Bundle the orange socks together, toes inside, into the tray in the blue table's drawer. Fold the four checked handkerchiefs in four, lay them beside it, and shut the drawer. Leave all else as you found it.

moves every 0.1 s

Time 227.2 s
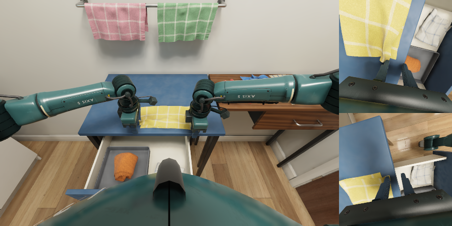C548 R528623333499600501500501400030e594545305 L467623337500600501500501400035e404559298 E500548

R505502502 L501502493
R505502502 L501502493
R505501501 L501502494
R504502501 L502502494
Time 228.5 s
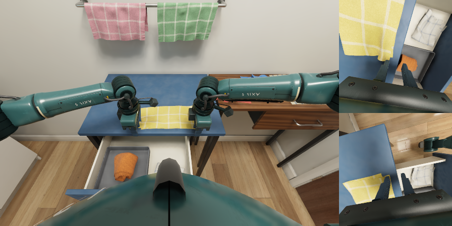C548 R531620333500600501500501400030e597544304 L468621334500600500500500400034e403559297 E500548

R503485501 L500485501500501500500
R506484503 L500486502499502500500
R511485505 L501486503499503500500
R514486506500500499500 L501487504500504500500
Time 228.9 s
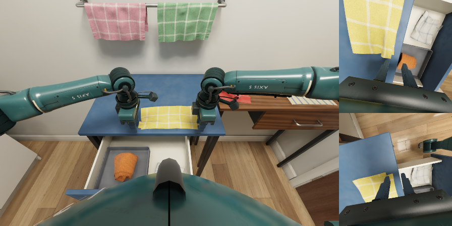C548 R534614335499600500500500400030e599540303 L468615335500600499497499400034e403556298 E500548

R516489506 L501490505500504500500
R516492506 L501493506500504500500
R513495505499500500500 L501495505500503500500
R509497503 L500497503500502500500
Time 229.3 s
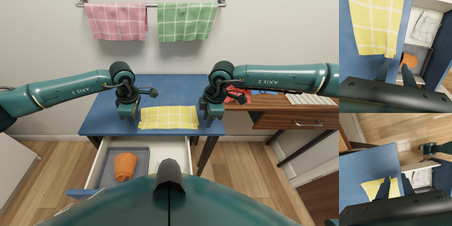C548 R540611337500600500500500400030e603539300 L468612337500600499492499400034e403555299 E500548

R505498502
L500500500499501500500
hold
hold
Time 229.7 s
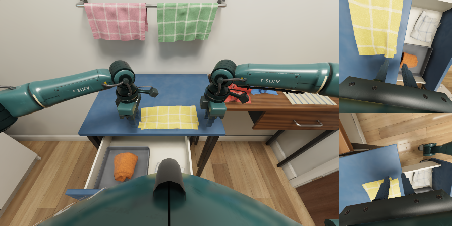C548 R541610337500600500500500400030e603538300 L468612337500600499491499400034e404555299 E500548

R501500500 L501500501501502500506
R502499501 L502499502501504500500
R504498503 L505498503500507500500
R506497504 L506497504500509500500
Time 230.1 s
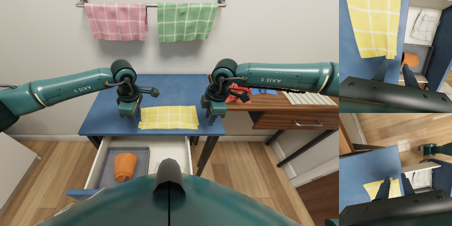C548 R542610338500600500500500400030e604538300 L470611338500600499484499401040e405554300 E500548

R508497505500499500500 L508496506500512500500
R509496505 L510496506501513500500
R509495505500499500500 L511497507501514500500
R509495505 L511498507501515500500
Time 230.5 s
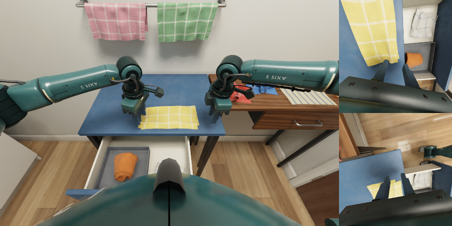C548 R546608340500600499502499400030e606538298 L474610341500600500465500406040e408553302 E500548

R508496506500499500500 L510498507500515500500
R508496506 L510498506500515500500
R507495505501499500500 L511498506500514500500
R507495505 L511499506501514500500
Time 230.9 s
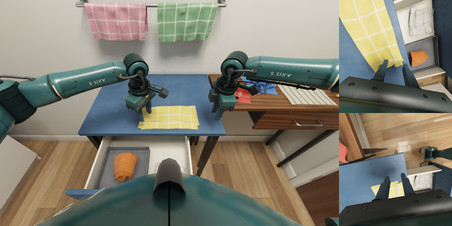C548 R549606342500600500503500400030e607537297 L478609343500600500446500416040e413553305 E500548

R507496505 L511500506501515500500
R507496505500499500500 L511500506500515500500
R506496504 L513500507500516500500
R505497503 L513501507500516500500
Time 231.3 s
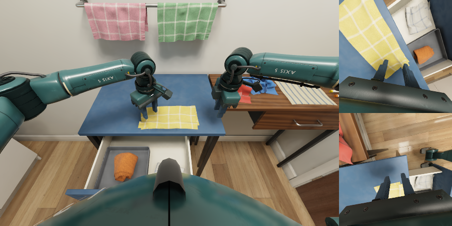C548 R552604344500600500504500400030e608536296 L483609346500600500428500430040e418552307 E500548

R504497503500499500500 L514502507500518500500
R504497504501499500500 L515503507500519500500
R504497504 L516503507500519500500
R504497503501499500500 L515503507500519500500
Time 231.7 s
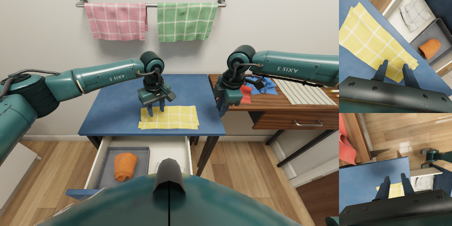C548 R553603346500600501505501400030e609536296 L489610349500600500412500452040e425552309 E500548

R504496503501499500500 L515504507500519500500
R504496503 L515506507500518500500
R504496504502499500500 L515507507500517500500
R504497504 L513507506501516500500
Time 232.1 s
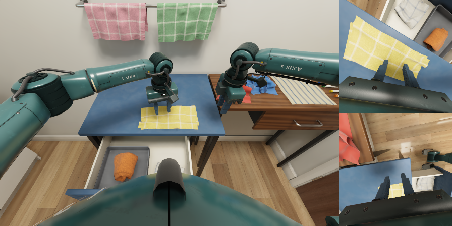C548 R555602347500600503507503400030e609535295 L495613352500600500403500476040e432552311 E500548

R504496504502500500500 L512508505501514500500
R505496504502500499500 L511508504500512500500
R505495504 L509509503500509500500
R505495505502499500500 L507510502500507500500
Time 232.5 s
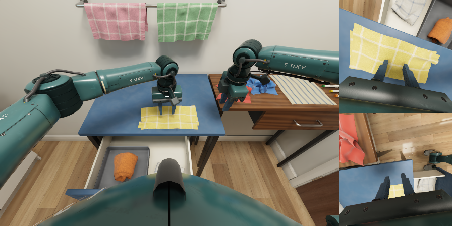C548 R557600349501600505507505400030e610534295 L499616353500600500400500492040e438553311 E500548

R505495505 L505512501
R505495505502500500500 L503513501
R505496504 L501512501
R503497503502500500500 L500510501
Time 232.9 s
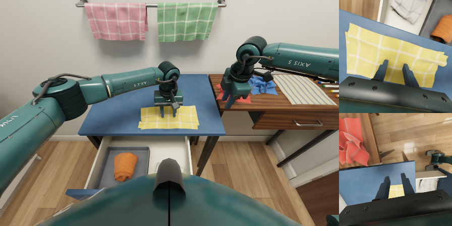C548 R559598350500600508507508401030e611534294 L500621354499600500400499494040e440556311 E500548

R502498502 L501506500
hold
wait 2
L499501500
L499502500
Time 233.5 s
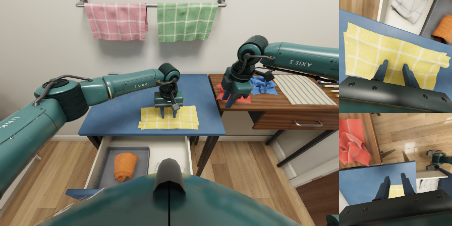C548 R559598351500600509507509401030e612534293 L501622354500600500400500494040e440556311 E500548

L500503500
L500504500
L500504500
L500504500
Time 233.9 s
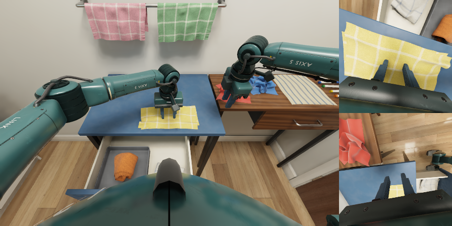C548 R559597351500600509507509401030e612534293 L501623354500600500400500494040e440557311 E500548

hold
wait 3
L500504500500500500490
L500504500500500500490
L500504500500500500490
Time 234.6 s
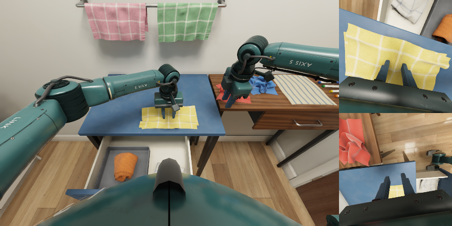C548 R559598351500600509507509401030e612534293 L501623354500600501400500494031e440557311 E500548

L499503500500500500490
L499503499500500500490
L499504499500500500490
L500504500500500500491
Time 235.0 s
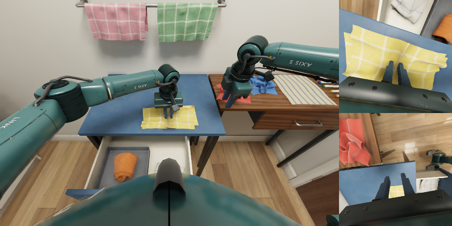C548 R559598351500600509507509401030e612534293 L501623354500600501400500494012e440557311 E500548

L500503500499500500494
hold
hold
hold
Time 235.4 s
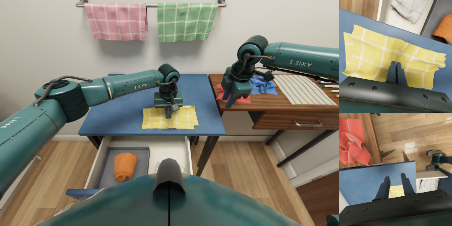C548 R559598351500600509507509401030e612534293 L501623354500600500400500494003e440557311 E500548

L500504500500500500495
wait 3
L500503499
hold
hold
L500504500
hold
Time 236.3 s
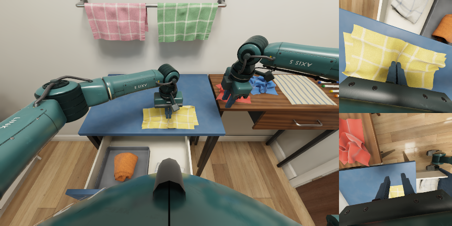C548 R559597351500600509507509401030e612534293 L501623354500600500400500494002e440557311 E500548

hold
hold
L500500500
hold
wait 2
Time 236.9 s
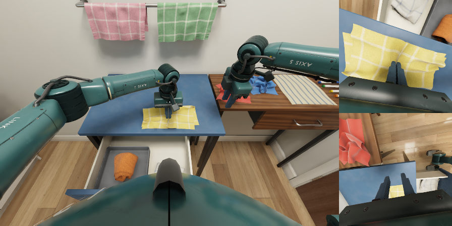C548 R559598351500600509507509401030e612534293 L501623354500600500400500494002e440557311 E500548

L500501500500500500512
hold
hold
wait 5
L500501500500500500514
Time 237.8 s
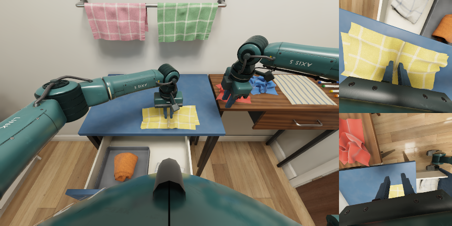C548 R559598351500600509507509401030e612534293 L501623354500600500400500494014e440557311 E500548

hold
hold
hold
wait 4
L500501500500500500515
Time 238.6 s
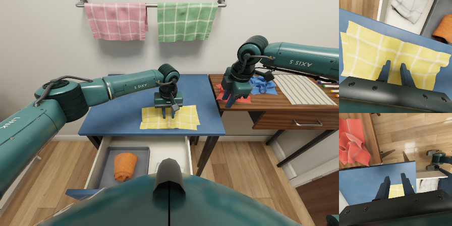C548 R559598351500600509507509401030e612534293 L501623354500600500400500494028e440557311 E500548

hold
hold
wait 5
L500500500
hold
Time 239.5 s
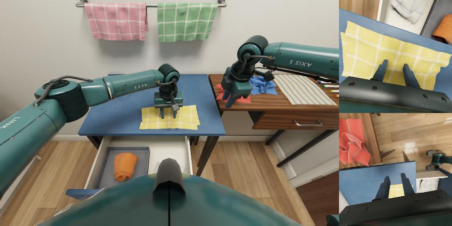C548 R559598351500600509507509401030e612534293 L501623354500600500400500494043e440557311 E500548

L500497500
L499494499
L499493500
L500494500
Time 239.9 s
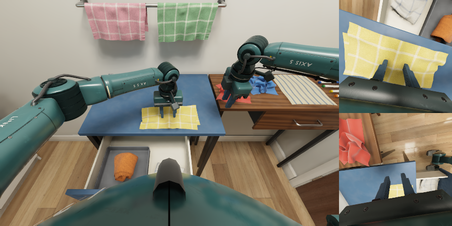C548 R559598351500600509507509401030e612534293 L500621354500600500400500494043e440556311 E500548

hold
hold
hold
R495503498499501500508 L499498500
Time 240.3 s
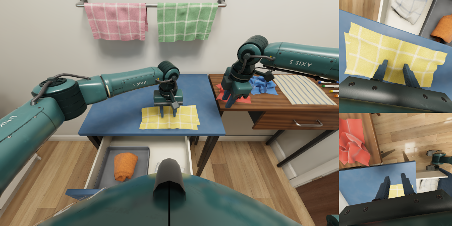C548 R559598351500600509507509401031e612534293 L500620354500600500400500494043e440556311 E500548

R490506497 L498495500500501500500
R482510494498502500500 L495491501
R476513492497503500500 L492488501
R470518490497503501500 L488485501
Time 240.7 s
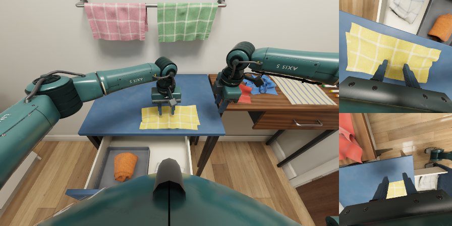C548 R551602348501600506504506400038e608535296 L498616354500600500400500495043e437554311 E500548

R467522490497503501500 L485484500
R465526490497502500500 L482485500
R467526492497502500500 L480486500
R472524493 L480488500
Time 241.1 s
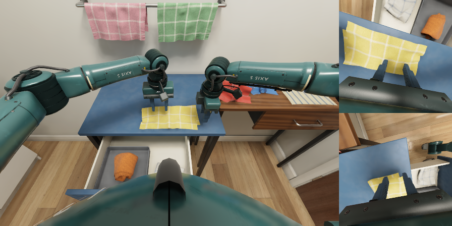C548 R537613344500600501500501400038e599540303 L490610354500600500400500495043e430551311 E500548

R477521494498501500500 L481491500
R483516495 L485494500
R488512497 L489496500
R494506499500500501500 L495498500
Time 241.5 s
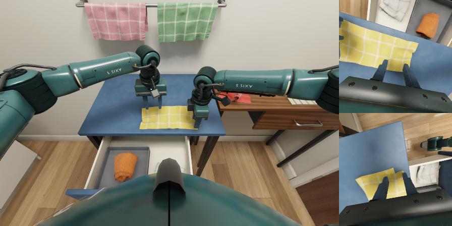C548 R531619343501600500500500400038e593544306 L485608354500600500400500495043e425549310 E500548

L498499500
hold
hold
R500501500500500500495
R500502499
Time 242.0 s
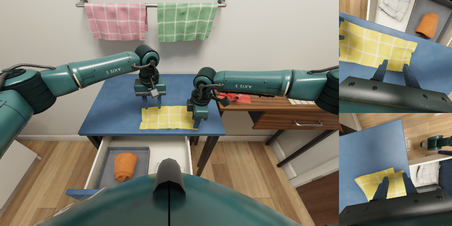C548 R530619343500600500500500400034e593545306 L484607354500600500400500495043e424549310 E500548

R500505499
R499506499
R499505499500499500500
R499503500
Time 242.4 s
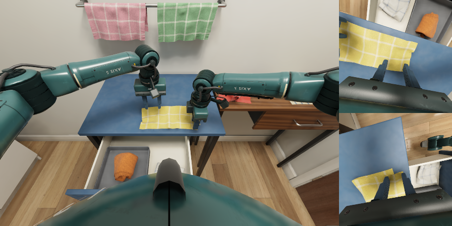C548 R530621342500600500500500400033e592546306 L485607354500600500400500495043e424549310 E500548

hold
R500501500
hold
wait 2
R500501500
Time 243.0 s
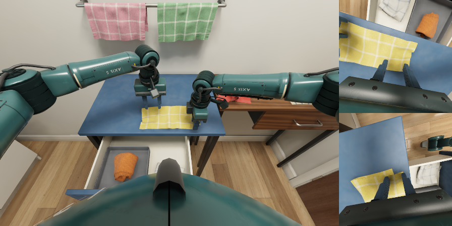C548 R530622342500600500501500400033e592546306 L485607354500600500400500495043e424549310 E500548

R500502500
R500503500
hold
R500502500
R500503500
hold
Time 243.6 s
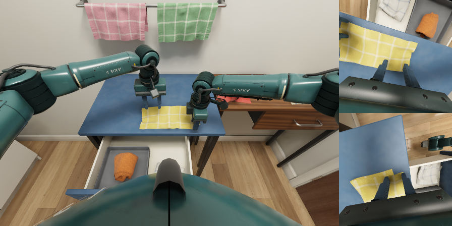C548 R530623342500600500500500400033e592547306 L485607354500600500400500495043e424549310 E500548

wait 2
R500502500500500500490
R500502500500500500490
R500503500499500500490
R500503499499500500490
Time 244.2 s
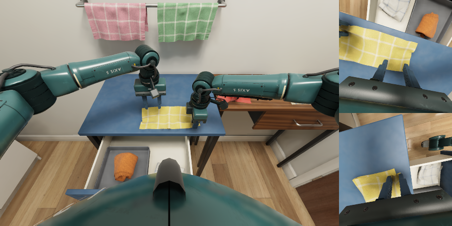C548 R530622343500600500500500400019e592547306 L485607354500600500400500495043e424549310 E500548

R500502499499500500491
R501502498500500500493
R501503499500500500495
hold
